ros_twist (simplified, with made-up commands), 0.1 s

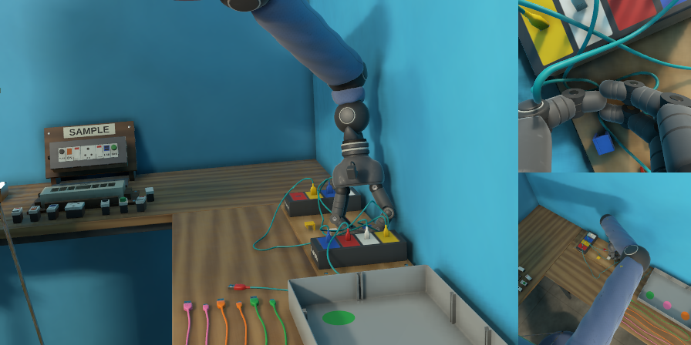R 894 -145 20, -4 -28 -96, -83 55 -13, 0, tips 0 -10 160, 15 3 161, -15 5 161. Base. Camera 339 -1481 537, 23 94 -24, 96 -26 -6

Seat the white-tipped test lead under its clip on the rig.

twist: {linear: {x: -0.002, y: 0.004, z: 0.004}, angular: {x: -0.11, y: 0.00, z: 0.09}}
gripper: {position: 0.000}
thumb: {thumb_x: 0.000, thumb_y: 0.000, thumb_z: 0.000}
index: {index_x: 0.000, index_y: 0.000, index_z: 0.000}
middle: {middle_x: 0.000, middle_y: 0.000, middle_z: 0.000}
cmd_vel: {linear: {x: 0.000, y: 0.000}, angular: {z: 0.00}}
